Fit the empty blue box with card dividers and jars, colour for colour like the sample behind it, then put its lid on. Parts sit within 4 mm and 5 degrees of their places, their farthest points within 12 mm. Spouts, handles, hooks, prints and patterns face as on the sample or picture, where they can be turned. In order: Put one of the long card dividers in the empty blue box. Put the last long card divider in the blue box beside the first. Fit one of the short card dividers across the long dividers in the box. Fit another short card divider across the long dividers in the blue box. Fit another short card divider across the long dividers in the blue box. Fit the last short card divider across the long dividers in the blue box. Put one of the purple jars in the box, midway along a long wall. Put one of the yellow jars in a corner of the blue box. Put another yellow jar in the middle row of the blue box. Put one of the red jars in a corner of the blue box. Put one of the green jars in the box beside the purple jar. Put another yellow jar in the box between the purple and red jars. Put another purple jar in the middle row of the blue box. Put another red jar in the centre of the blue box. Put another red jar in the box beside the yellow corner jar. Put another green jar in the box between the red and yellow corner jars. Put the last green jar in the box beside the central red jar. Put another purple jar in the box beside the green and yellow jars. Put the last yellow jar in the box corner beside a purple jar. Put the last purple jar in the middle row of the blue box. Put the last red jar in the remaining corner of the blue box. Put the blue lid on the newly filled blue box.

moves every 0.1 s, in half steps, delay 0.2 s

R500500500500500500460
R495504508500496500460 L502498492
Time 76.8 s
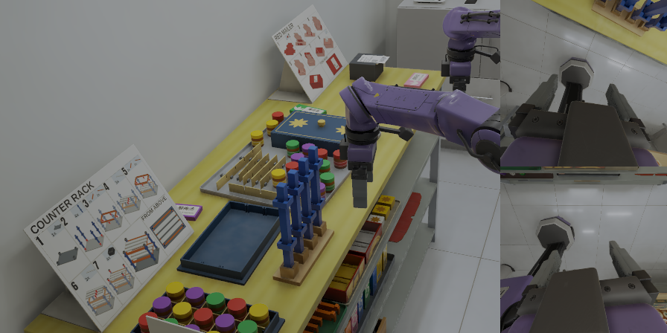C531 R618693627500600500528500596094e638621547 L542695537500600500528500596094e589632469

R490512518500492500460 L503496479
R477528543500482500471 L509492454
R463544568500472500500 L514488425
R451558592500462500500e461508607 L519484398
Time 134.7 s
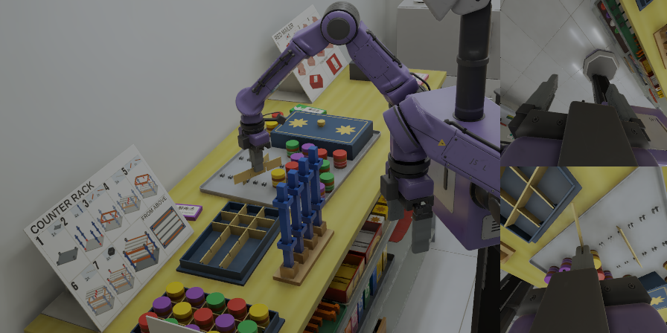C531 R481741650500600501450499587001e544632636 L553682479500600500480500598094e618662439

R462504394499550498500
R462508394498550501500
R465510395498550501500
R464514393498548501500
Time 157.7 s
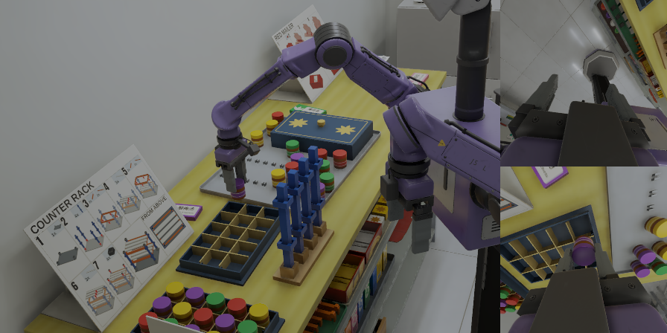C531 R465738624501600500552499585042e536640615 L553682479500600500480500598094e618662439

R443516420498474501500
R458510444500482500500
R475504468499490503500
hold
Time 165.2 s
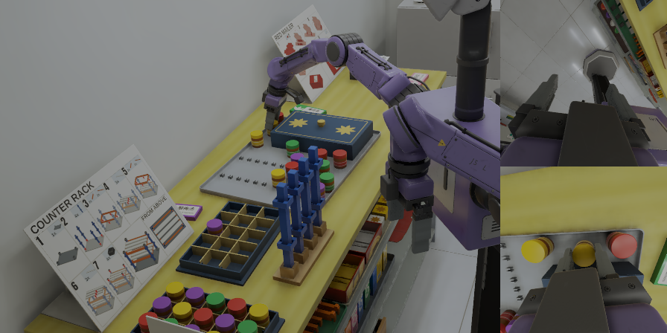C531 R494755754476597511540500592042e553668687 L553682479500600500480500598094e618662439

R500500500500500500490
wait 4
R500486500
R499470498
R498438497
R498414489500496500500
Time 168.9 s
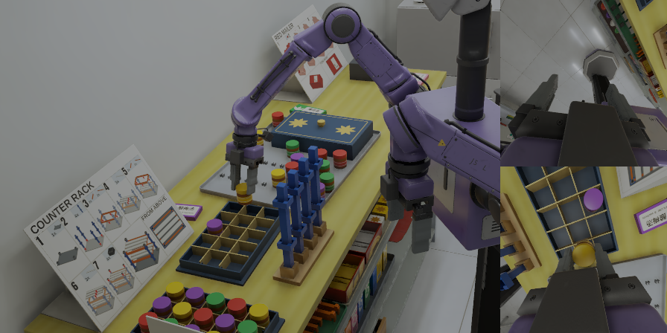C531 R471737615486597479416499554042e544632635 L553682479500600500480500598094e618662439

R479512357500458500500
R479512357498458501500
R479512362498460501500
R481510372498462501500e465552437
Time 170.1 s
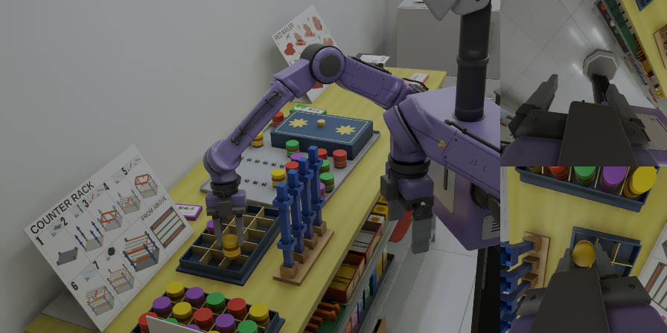C531 R463742565498597474400500505042e530648613 L553682479500600500480500598094e618662439

R501520502
R501542502
R501558502
R501558502
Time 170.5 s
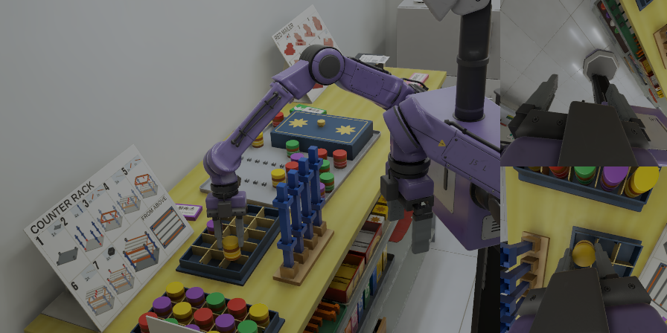C531 R463744565498597474400500505042e529649613 L553682479500600500480500598094e618662439

R501548502
R500530500498500501500
R502518499498500501515
hold
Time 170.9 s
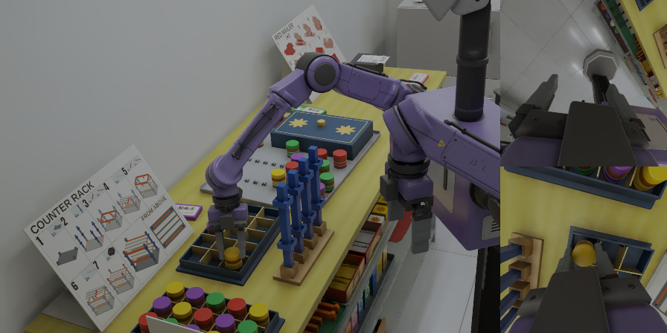C531 R463753566499597474400500505042e527653612 L552682479500600500480500598094e618662439

hold
hold
hold
hold
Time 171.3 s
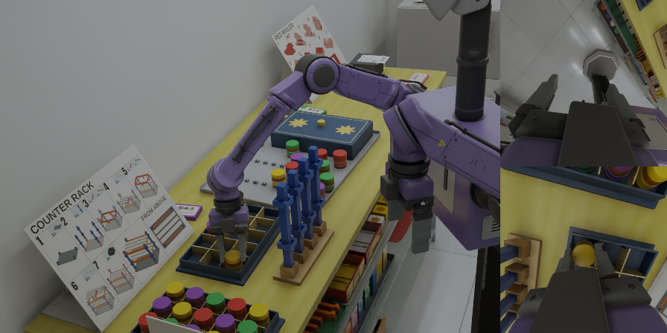C531 R464754565498596474400500505055e526654612 L553682479500600500480500598094e618662439

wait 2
R500488500
R499474503
R503448508
R506428520502500499507
R517430553504502500500
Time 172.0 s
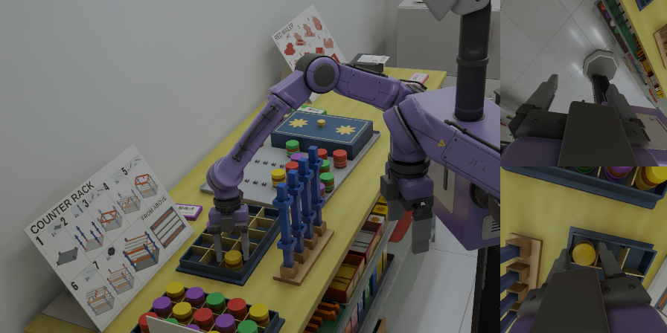C531 R463753565498596474400500505057e526653613 L553682479500600500480500598094e618662439

R528444586506506499500
R537464616509508499500
R540476628511508498500e543444553
R541486633511508498500e544450551
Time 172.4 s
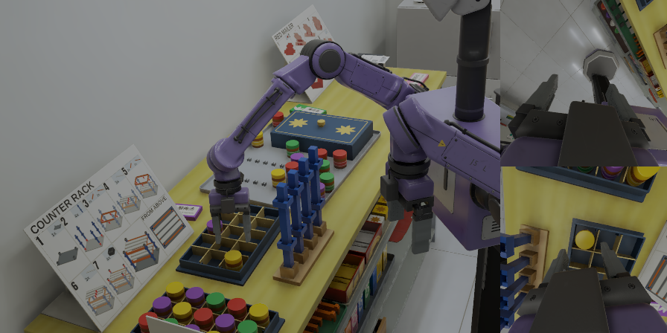C531 R466742572498597475400499506064e531645617 L553682479500600500480500598094e618662439

R543488633511508498500
R543490633511508498500
R543490633511510498500
R544496635510510496500
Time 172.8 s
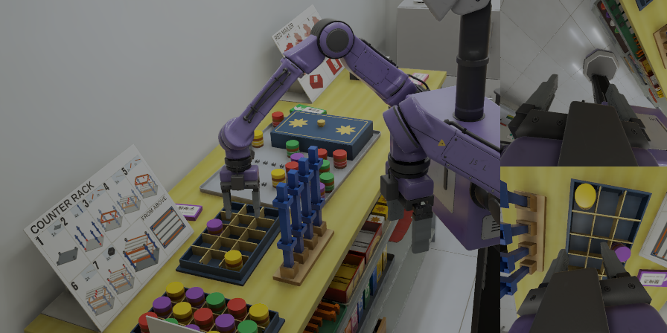C531 R472739593497598481401499511064e538636626 L553682479500600500480500598094e618662439

R543500633510510496500
R544508635511508495500
R543514633512508497500
R543520633512508497500
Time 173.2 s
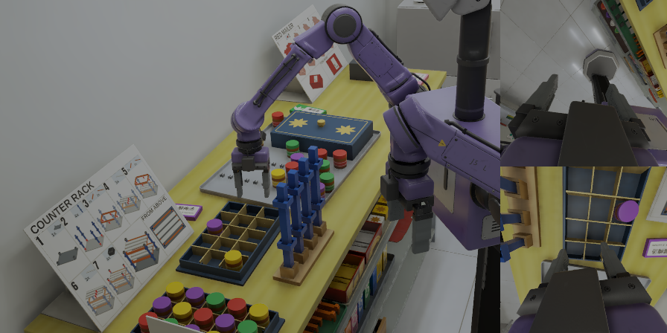C531 R479738615497599486401500517064e545631636 L553682479500600500480500598094e618662439

R542522634511508498500
R542522634511508498500
R542522632511508498500
R542520627511508498500e514502529
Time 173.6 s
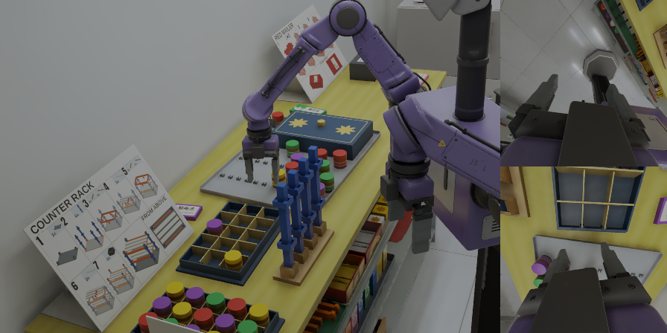C531 R487740636498600492402500521064e550629643 L553682479500600500480500598094e618662439

R538520618510508496500
R531514594508508497500
R521510567506506499500
R512506538
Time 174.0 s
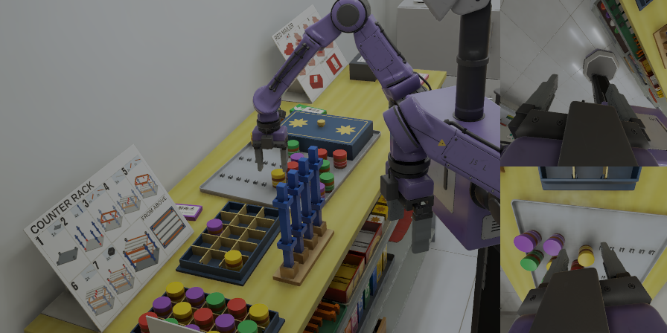C531 R494744657499600497403500526064e553630649 L553682479500600500480500598094e618662439

hold
R501500506
R501500502502500499500
hold
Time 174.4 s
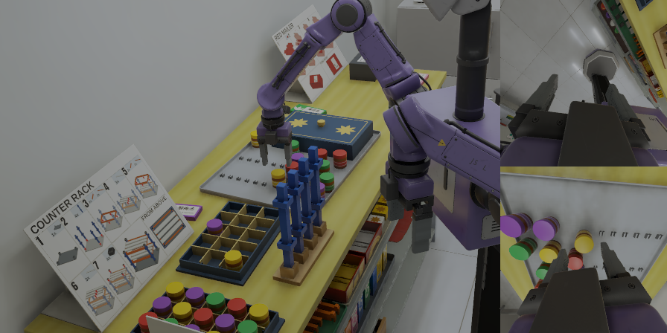C531 R496745666500600499404500528064e554630652 L553682479500600500480500598094e618662439

R500500500
R500504500
R499512498
R500528500502500499500
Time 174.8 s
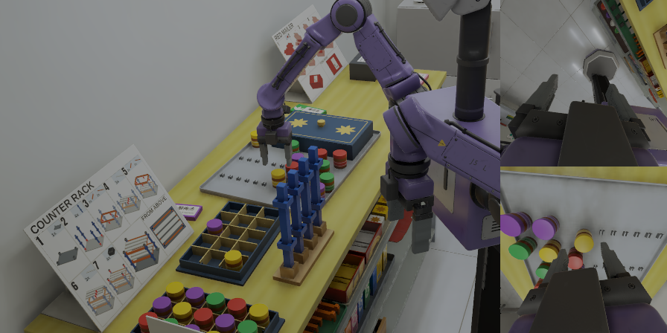C531 R496745666500600500404500528064e553630651 L553682479500600500480500598094e618662439

R498546501
R498554501
R499548498
R500534500
